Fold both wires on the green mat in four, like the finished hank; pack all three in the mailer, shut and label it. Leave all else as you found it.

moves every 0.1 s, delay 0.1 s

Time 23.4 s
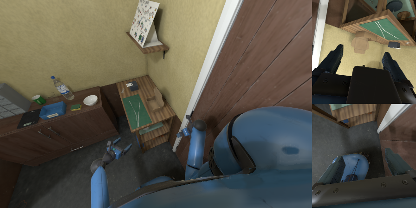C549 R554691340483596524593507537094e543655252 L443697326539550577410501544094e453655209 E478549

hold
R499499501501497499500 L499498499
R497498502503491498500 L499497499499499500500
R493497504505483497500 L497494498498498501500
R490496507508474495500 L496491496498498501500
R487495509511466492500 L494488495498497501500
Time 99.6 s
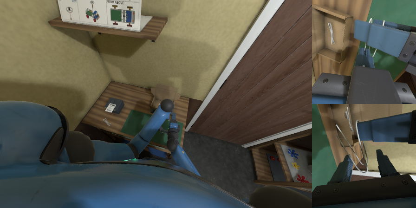C556 R533677342513531594504405531057e565652217 L518675342504597525483526405001e467651274 E514556

R500500500500500500465
hold
hold
hold
hold
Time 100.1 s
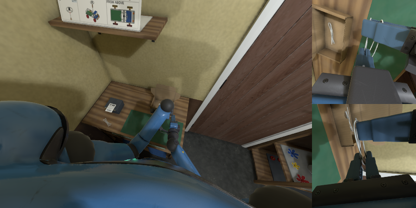C556 R533677342513531594504405531011e565652217 L518675342504597525483526405001e467651274 E514556

hold
hold
L500499500500500500512
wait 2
L500500500
hold
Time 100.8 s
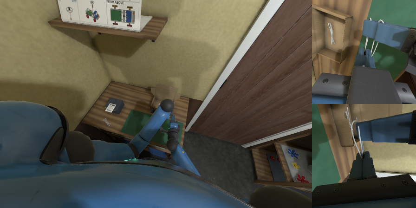C556 R533677342513531594504405531005e565652217 L519675342504597525483526405010e467651274 E514556

hold
L500500500499501496500
L501499500498502491500
L501497501497505482500
L502496501495508471500
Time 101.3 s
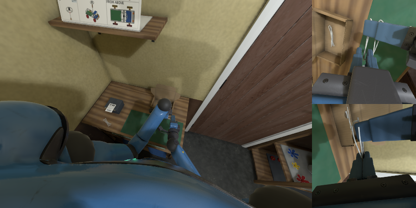C556 R533677342513531594504405531005e565652217 L519674343514596523483525405013e465652274 E514556

L502495500493510464500
L500494499493511461500
L497492500494510463500
L494491500494507468500
L487491500495503477500
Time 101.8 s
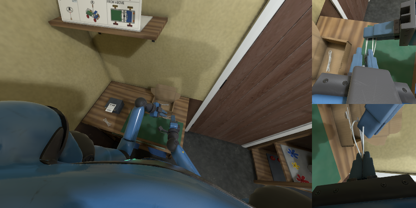C556 R533677342513531594504405531005e565652217 L519671343573568504482525405013e455654267 E514556

R501500502499501500500 L478492500496499488500
R502500510495501501500 L469495500496493496500
R504501520490501503500 L461500501494486499500
R505502529485503503500 L455504502492482500500
R505503537480504504500 L451506502490479501500
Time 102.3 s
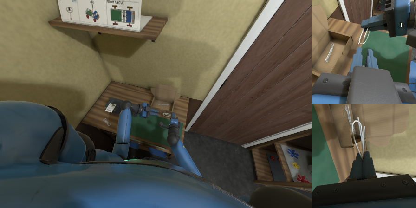C556 R535677348514541590508409540005e562653221 L502669343583555510499518402013e452654261 E514556

R499506542478504505500 L450507503490477501500
R491508541477504505500 L450508503490476502500
R486509538477504505500 L449508503489475503500
R482509536478504505500 L448508502488473503500
R484507529482503503500 L448508502487472503500
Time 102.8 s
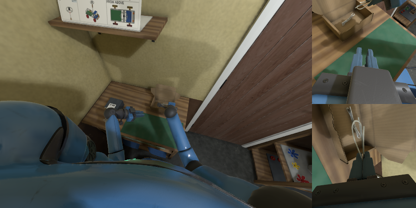C556 R531682370515575564519434573005e549651254 L474672344572561534543500410013e454654250 E514556

R488504520487503502500 L447508502486471503500
R493503511493502502500 L447509501484469502531
R497501505 L447510500483468502500
L447511499482468501500
R500499500500500500500 L447513498481467500500
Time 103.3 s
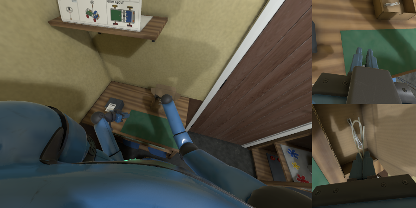C556 R526684378514585550524448582005e543643273 L445677345545575548585481450013e457653249 E514556

L447516499480466500500
L448517498479466499500
L448517497479466497500
L449517497479465497500
L451516496479466496500
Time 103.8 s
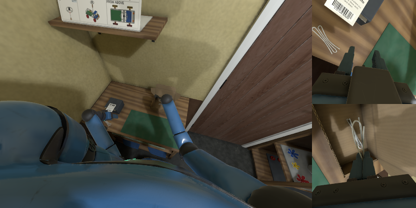C556 R526684378514585550524448582005e543643273 L416686343521590537594470519044e451654259 E514556

L453515496480467496500
L459513497483472497500
L470509497487479497500
L482505498492487498500
L493502499496494500500
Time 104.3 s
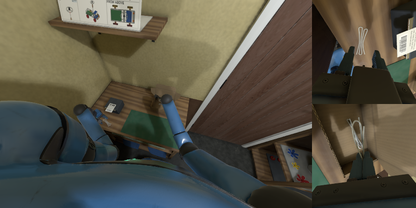C556 R526684378514585550524448582005e543643273 L395694341515597516568478570044e439652272 E514556

hold
hold
L500499500
hold
R500500500 L500500500500500500494
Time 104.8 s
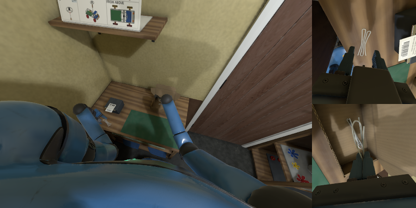C556 R526684378514585550524448582005e543643274 L394694342514598515566479572044e438652274 E514556

R500505500498500501500 L500503500499500501500
R500512500496500501500 L501506501497500503500
R500521501493500502500 L502511502495500505500
R500529501490500503500 L503515503494500507500
R501530502489500503500 L504517503493500507500
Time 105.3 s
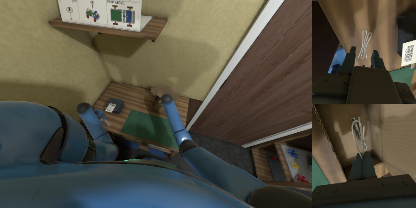C556 R526691379512590543525456586005e542642276 L395698342509599509567487573038e438652275 E514556

R500527501490500503500 L503517503493500507500
R500520500493500503500 L501515502496499505500
R500514500495500502500 L501512500498500502500
R500507500497500501500 L501508499499500501500
R500503499 L500505500
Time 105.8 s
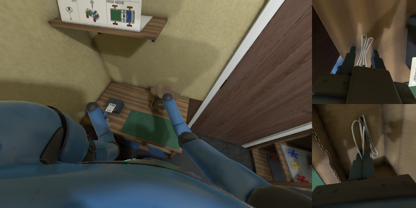C556 R526703379508595529527470592005e542636285 L396706343500600500567500574038e440651276 E514556

L500503500
R500501500
hold
R500500500499500500530 L500501500500500500462
hold
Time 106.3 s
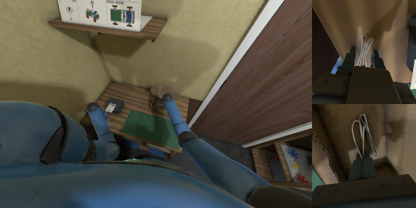C556 R526704379508595529527470592005e542635286 L396707343500600500567500574038e440651276 E514556

R500499500500500500500
hold
hold
hold
hold
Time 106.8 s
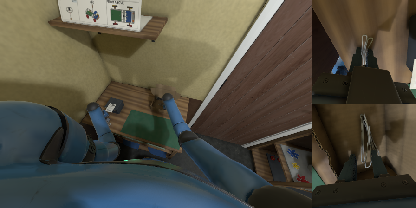C556 R526703379508596528527471592035e542635286 L396707343500600500567500574014e440651276 E514556

hold
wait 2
R499497500 L500499500
R499493499 L500495500
R499486498 L500488500
R500479496 L501480500
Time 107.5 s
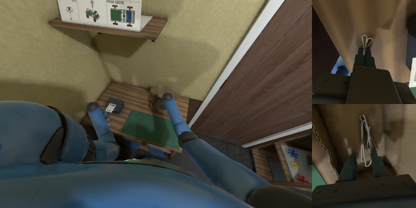C556 R526702379508596528527471592035e542635286 L396706343500600500567500574005e440651276 E514556

R500472495500498499500 L505475501500503500500
R500468494499494499500 L511473503501507499500
R501468494497485497500 L523477506503515499500
R504470496496475494500 L536482510504523500500
R506474498495465493500 L545486512505529500500
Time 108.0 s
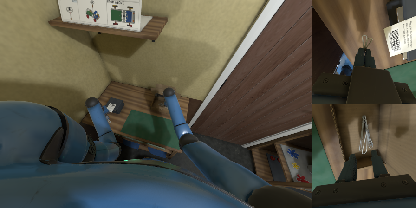C556 R526685376507596527510472596035e543637283 L404692345500600504579497561005e441652276 E514556

R508477499494459492500 L549487514506532500500
R509479499495456492500 L551489514507533500500
R509479499495455493500 L552491515507533501500
R509480500495456493500 L552493514507533502500
R510481502496456494500 L552495515508533503500
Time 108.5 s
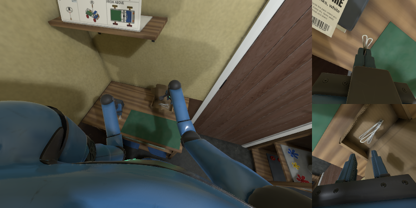C556 R531673375501598521434485574035e545635286 L431686353503599514600496504005e448653271 E514556

R513484504497455494500 L552498515508533504500
R515486507497454495491 L553500515508533504500
R516488508498455496500 L553499515509532505500
R517488508499455496500 L552499515509532506500
R518489508499455497500 L552500515509532507500
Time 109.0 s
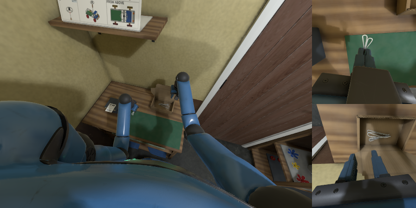C556 R538665378495599515400494507035e549630293 L458685360506597525586507450005e452653270 E514556

R517489508499455497500 L552500515509532507500
R515491510500455498500 L552499515509532508500
R513495512501455499500 L552499516509531509500
R510499515502457499500 L553500515510531510500
R507503516502460499500 L553499515510531511500
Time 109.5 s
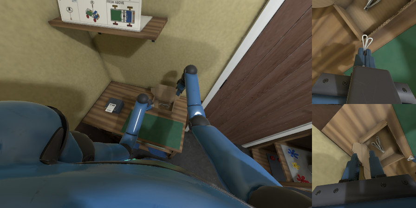C556 R547660384489599507436498423026e554622301 L489685370510592537534532411005e457652275 E514556

R504503512501470500500 L551499515510530511500
R502502507501481500500 L549499514510528511500
R501501504501491500500 L540499511508523509500
L529499509506517507500
L515499505504509503500
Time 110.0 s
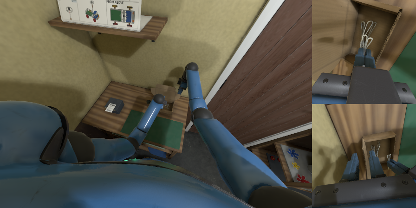C556 R549662389487599504472500404026e556614308 L515685376513588546480548414005e466650282 E514556

L505499501
L500500500500500500500
L499500500
L499501500
L499506500497500501500
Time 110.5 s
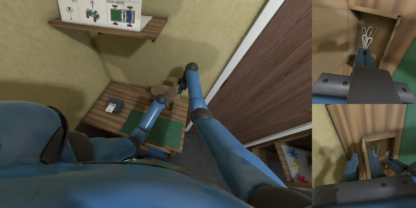C556 R549662389487599504472500404026e556614308 L518685377514587547475549417005e468649283 E514556

L499512500493500502500
L499520500487499504500
L498528500483499505500
L498530500482499505500
L498527498483499505500
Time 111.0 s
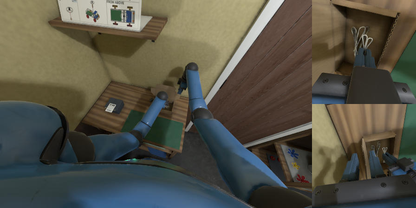C556 R549662389487599504472500404026e556614308 L517694378509595531473532409005e471646291 E514556

L499519498487500504500
R500499499 L499513498491500503500
L499508498495500501500
L500504499498500500500
L500501499499500500500
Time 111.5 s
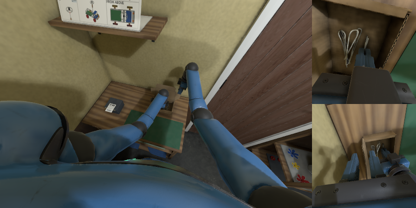C556 R549662389487599504472500404026e556614307 L516704377502600509473509404003e476639301 E514556

hold
hold
L500500501500500500523
L501500502
L501499503
L501497503
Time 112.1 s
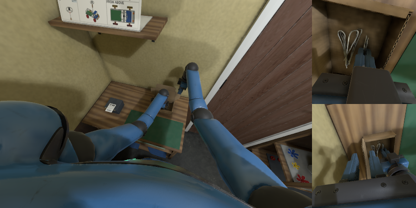C556 R549662389487599504472500404026e556614307 L516705377502600508473509404005e476639302 E514556

L500495502
L500490501
L500485501501500500500
L500481500506500499500
L501478500512500497500
